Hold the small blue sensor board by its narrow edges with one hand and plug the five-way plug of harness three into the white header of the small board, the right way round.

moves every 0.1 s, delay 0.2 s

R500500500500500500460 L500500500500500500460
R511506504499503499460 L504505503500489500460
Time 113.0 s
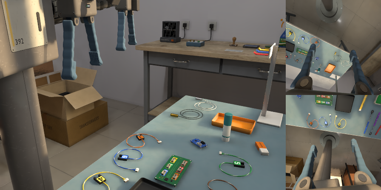C520 R465536392500600500475500403124e430493320 L487534470500600500524500597124e488481552

R529515511498508499460 L511513507500472500460
R547524519497514498460 L518521512500455500500
R558529523496517497460 L522526515500445500500
R562532525495518496463 L523527517500440500460
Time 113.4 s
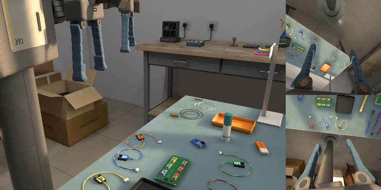C520 R471539395501600499470499405079e433493322 L489536471500600500504500600121e488482553

R564533525495519495500e540516542 L524528517500438499474
R565533526495519494500e538519545 L524528517500437499500
R565533525496519493500 L523528517500437499500
R566533526496519493500 L524528517500437499500
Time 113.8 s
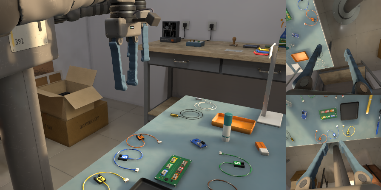C520 R493550403503600492449495414040e447497335 L497546477499600500436500577081e487491558

R566533526496519493500 L524529517500437499500e494529511
R566533526496519493500e527510556 L524529517500437500500e494530509
R565534525497518492500e524507559 L523529517500437500500
R563536523497518492500e520509561 L523528517500438499500
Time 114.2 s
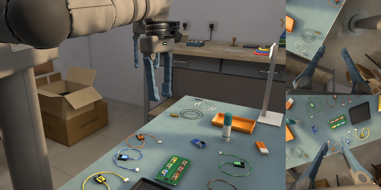C520 R516562412506599486430494429040e460503353 L506556482500600500400500509060e485500562

R560541520497516492500e516517564 L523528517500438499500
R549549512498513493500e510522556 L523528516500439499500
R535556503499508495500 L523527516500441499500
R521556495500504496500 L520524514501448499500
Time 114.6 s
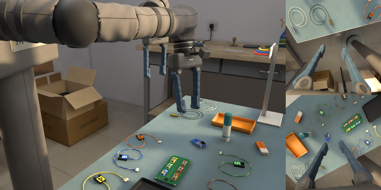C520 R538576420509598480416497445040e468506376 L514567489499600500422499437060e483510565

R512551491 L517520512501455499500
R507537493 L511514508500469499500
R503520495 L506507504500483499500
hold
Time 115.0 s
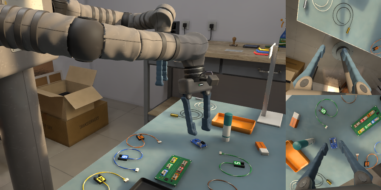C520 R546594418511597479413499450040e469516388 L521575493500600500474500403060e481518566

R500501499 L501500500500499500500
hold
hold
hold
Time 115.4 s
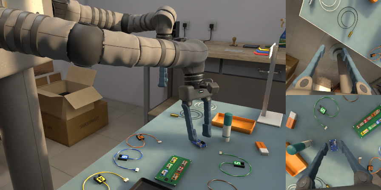C520 R546598417512597479413500450040e468519388 L522576494500600500483500401060e480520566

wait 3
R500507500
R501513500
R500517500
R500515500
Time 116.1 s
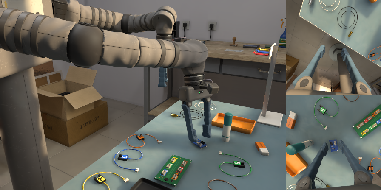C520 R546599417512597479413500450040e468519388 L522576494500600500483500402060e480520566

R500510500
hold
hold
hold
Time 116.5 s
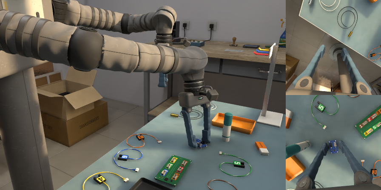C520 R546603417512597479413500450040e468522390 L522576494500600500483500402060e480520566

R501503501500499500490
R501503501500499500490 L500500500
R501503501500499500490
R500503500500500500490
R499502500500500500490
hold
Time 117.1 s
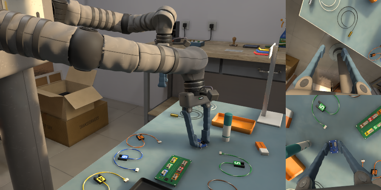C520 R546603418512597479414500449030e468522390 L522576494500600500483500402060e480520566

R500502500
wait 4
Le501490502
Le502483503
Le502478503
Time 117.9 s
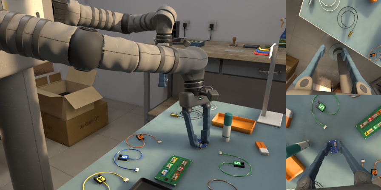C520 R546603418512597479414500450028e468522390 L522576494500600500483500402060e480520566

L504500498500500501500e505481499
R500499500 L517502490500500504500e514487483
R499496501500501499500 L532504480501500507500
R495490504502506497500 L544507471502500510500
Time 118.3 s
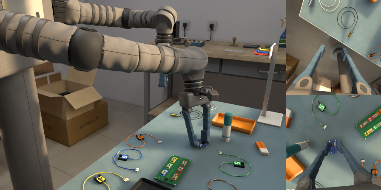C520 R546603418512597479414500450028e468522390 L523576494499600500483500402060e481513566

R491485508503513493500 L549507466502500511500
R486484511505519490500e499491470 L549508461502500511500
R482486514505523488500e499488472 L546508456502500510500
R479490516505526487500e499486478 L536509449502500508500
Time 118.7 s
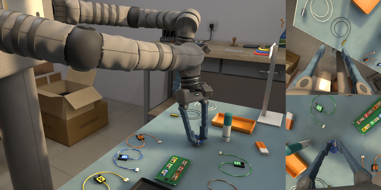C520 R544599419516597480409506458028e468521386 L538578483486599502483500402060e492511549

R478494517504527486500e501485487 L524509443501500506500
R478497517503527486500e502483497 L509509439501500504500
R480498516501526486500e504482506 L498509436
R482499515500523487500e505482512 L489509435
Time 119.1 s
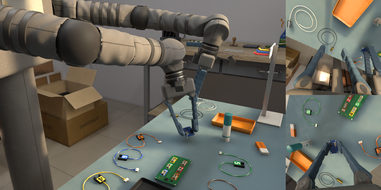C520 R537596425526594478404524488028e467517378 L550581465475597504483499401060e499510517

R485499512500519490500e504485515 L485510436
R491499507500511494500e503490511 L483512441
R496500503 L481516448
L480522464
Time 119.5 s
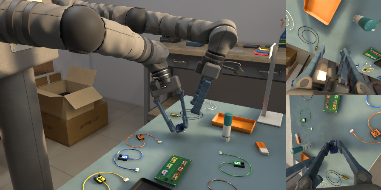C520 R531596430533590471409538514028e469510381 L546584443474596504483500401060e497512492

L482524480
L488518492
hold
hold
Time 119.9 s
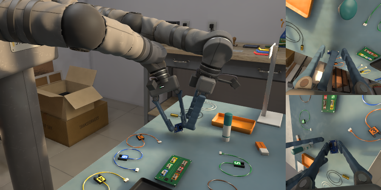C520 R531596431533589470409539516028e469509382 L539592431474597505483501401060e493516481

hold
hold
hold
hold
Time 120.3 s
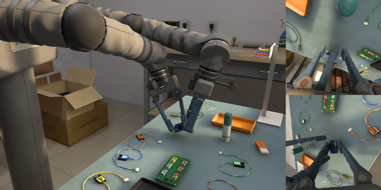C520 R531596430533590470409539516028e469509382 L538593430475597504483500401060e493517482

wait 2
Le501492500
Le502488499
Le502486498
Le501487498
Le501488497
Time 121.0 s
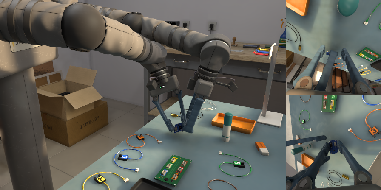C520 R531596430533590470409539516028e469509382 L538593430475597505483500402060e493515482

Le500488496
L498502501502500500500
L495505501504499500500
L494507501506498500500
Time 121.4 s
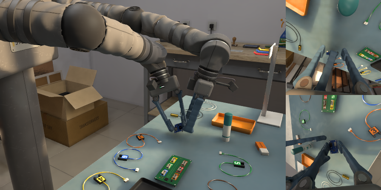C520 R531596430533590470409539516028e469509382 L538593430475597505483500401060e494511481

L494508502507498500500
L495506502505498500500
hold
hold
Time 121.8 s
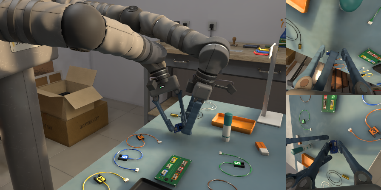C520 R531596430533590470409539516028e469509382 L537595431475596510485506401060e492511478

hold
L500500499500500500479
hold
hold
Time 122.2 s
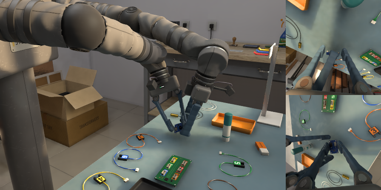C520 R531596430533590470409539516028e469509382 L536596431475596512486508401060e492512477

hold
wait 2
R500500500500501500510
hold
hold
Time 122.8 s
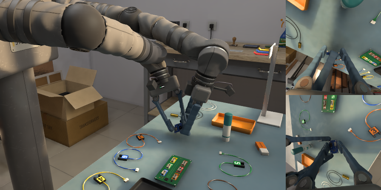C520 R531596430533590470409539516028e469509382 L536596431475596512486508401048e492512477

hold
hold
hold
hold
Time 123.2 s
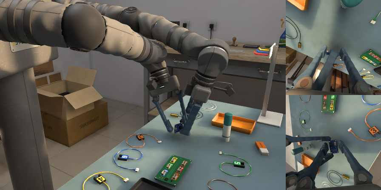C520 R531596430533590470409539516038e469509382 L536596431474596512486508401048e492512477

Re502487505
Re503476510
R500499500e503468514
Re502468516
R498498500502499500500e500472509
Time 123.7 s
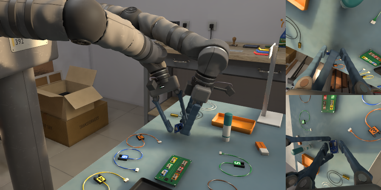C520 R531596430533589470409539516038e469506384 L536596431474596512486508401048e492512477

R496493503506497499500e498482491
R493488504510496499500e496489474
R492484506512495498500e494493464 L500500500
R489486504511492501480e493494464 L500502501
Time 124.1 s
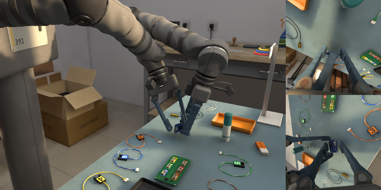C520 R530594431535590474409539516038e470496386 L536596431474596512486508401048e492512477

R485493498507485509500 L500507501498501500500e502499505
R481500491504477517500 L499511500496502500500
R477505486503470522500 L499513500494502500500
R475506484505467523500 L499511499494502500500
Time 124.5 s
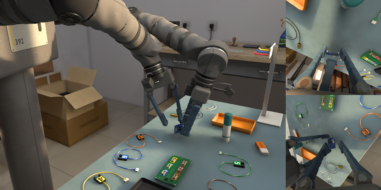C520 R525590432532594489406533508027e468493374 L536597431475596511485507401048e492512477

R475506484507467523500 L499509499495501500500
R478509486507470520500 L500507500497501500500
R484516490506478514500 L500504500
R490520494504486509500 L500501500499500500500
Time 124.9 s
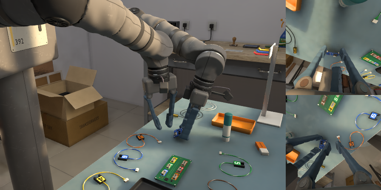C520 R517592426508600503405508471018e465495365 L535601431475597505483501402048e494513482

R495515497502493504500
hold
hold
R500500499
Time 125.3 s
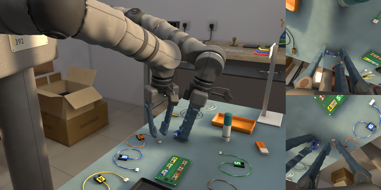C520 R513598424496600508410500456018e464500362 L535602431475597504483500402048e494513483

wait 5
R500507500500501500500
R500513500
R499517500500501500500
R500516500500501500500
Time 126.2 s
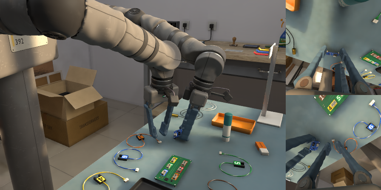C520 R513598424496600508410500456018e464500362 L535602431475597504483500402048e494513483

R500510499
hold
hold
R500503500500501500491
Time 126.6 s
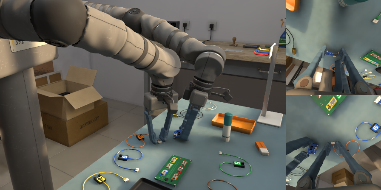C520 R513604424496600508410500457018e464504363 L535602431475597504483500402048e494513483

R500503500500500500491
R500503500500500500491
hold
R500502500500500500489
hold
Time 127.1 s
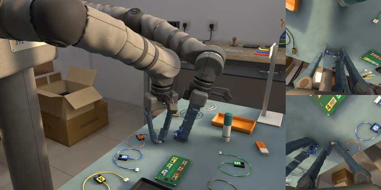C520 R513604424496600507410500457011e464504363 L535602431475597504483500402048e494513483

hold
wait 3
R500497500504500502500
R500492500509500504500
R500491499517500508500
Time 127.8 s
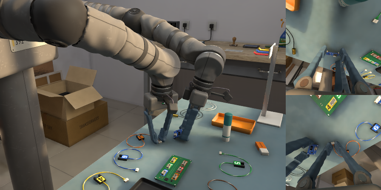C520 R513604424497600507410500457010e464504363 L535602431475597504483500402048e494513483

R500493499522500511500
R501495499526500513500
R501496499527500513500
R500496499528500513500
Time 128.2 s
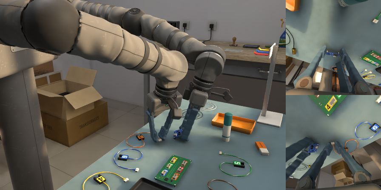C520 R513601424489596524410500457010e462508357 L535602431475597504483500402048e494513483

R500497499527500512500
R501498499524501511500
R501500499520500509500
R500503500512500506500
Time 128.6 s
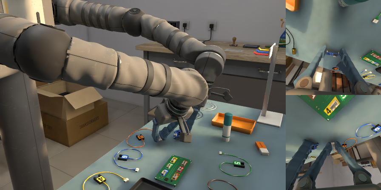C520 R513600423474580553410500457010e459519355 L535602431475597504483500402048e494513483

R500506500
R500506500
R500505499499500499500
R501504498495500497500
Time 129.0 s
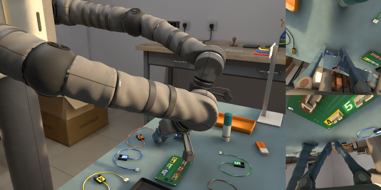C520 R513601423468567567410500457010e459527359 L535602431475597504483500402048e494513483

R502503497489500495500
R502503495484500493500
R503504494481500491500
R502504494480500490500
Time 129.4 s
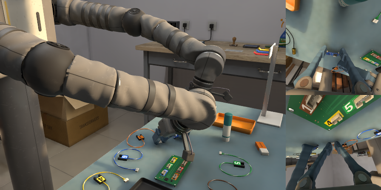C520 R513602423470571563410500457010e459525358 L535602431475597504483500402048e494513483

R502505495479500490500
R502505495479500490500
R502504495480500490500
R502504496480500490500
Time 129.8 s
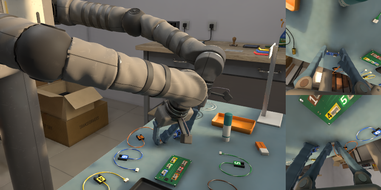C520 R514602422479587545410500457010e459517355 L535602431475597504483500402048e494513483

R502504495482500491500
R503503495485500493500
R503503493489501495500
R503503493
